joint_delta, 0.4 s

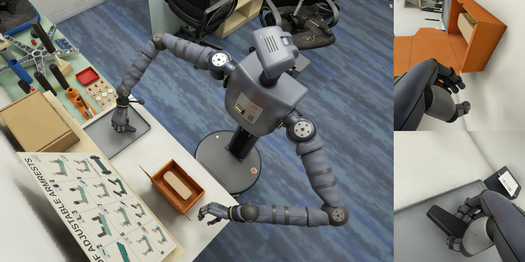R joints 71 78 -101 84 119 -28 -46, 504 -464 795, 0 0 -100, 86 51 0, 34, tips 16 20 124, 21 68 125, 4 70 125, -13 68 122, -27 66 109. L joints 62 65 -89 112 -116 17 132, 533 195 856, 67 -1 -74, -2 100 -4, 23, tips 15 -28 124, 21 -66 125, 4 -66 126, -12 -67 122, -28 -70 110. Torso joints 680. Base. Camera 722 204 2015, -36 -28 -89, -71 70 7

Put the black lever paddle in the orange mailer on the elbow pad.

R581523493644244471819485t500513498i500495498m500496499r500497499l500501500 L500500500500501500500501t500500500i500500500m500500499r500500500l500500500 B500500500
